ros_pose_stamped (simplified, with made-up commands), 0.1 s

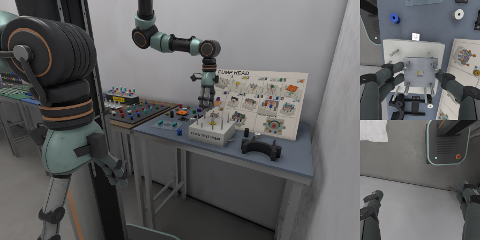R 182 -290 138, 0 0 -100, 0 100 0, 126, tips 0 -75 146, 12 74 147, -12 74 147. L 264 339 135, 0 0 -100, 21 98 0, 51, tips 0 35 145, 12 -34 146, -12 -34 147. Base. Camera 392 -471 374, -28 89 -35, 95 30 -2
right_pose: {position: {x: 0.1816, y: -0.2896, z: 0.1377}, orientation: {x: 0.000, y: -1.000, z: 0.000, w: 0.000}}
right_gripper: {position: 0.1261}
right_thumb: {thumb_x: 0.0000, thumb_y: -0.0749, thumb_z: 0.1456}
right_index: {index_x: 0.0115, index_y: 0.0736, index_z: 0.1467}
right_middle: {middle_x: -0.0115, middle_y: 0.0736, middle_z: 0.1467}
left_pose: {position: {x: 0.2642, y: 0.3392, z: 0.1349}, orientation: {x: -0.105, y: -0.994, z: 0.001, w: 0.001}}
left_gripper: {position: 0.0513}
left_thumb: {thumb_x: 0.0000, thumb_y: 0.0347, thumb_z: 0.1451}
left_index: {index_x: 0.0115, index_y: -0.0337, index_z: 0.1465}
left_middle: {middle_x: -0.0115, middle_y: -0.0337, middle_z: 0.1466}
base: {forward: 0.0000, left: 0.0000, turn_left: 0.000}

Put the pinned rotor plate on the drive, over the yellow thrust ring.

right_pose: {position: {x: 0.1821, y: -0.2898, z: 0.1374}, orientation: {x: 0.000, y: -1.000, z: 0.000, w: 0.001}}
left_pose: {position: {x: 0.2879, y: 0.3170, z: 0.1267}, orientation: {x: -0.106, y: -0.994, z: 0.000, w: 0.001}}
left_gripper: {position: 0.0368}
left_thumb: {thumb_x: 0.0000, thumb_y: 0.0236, thumb_z: 0.1431}
left_index: {index_x: 0.0115, index_y: -0.0259, index_z: 0.1454}
left_middle: {middle_x: -0.0115, middle_y: -0.0259, middle_z: 0.1455}
base: {forward: 0.0001, left: 0.0000, turn_left: -0.001}
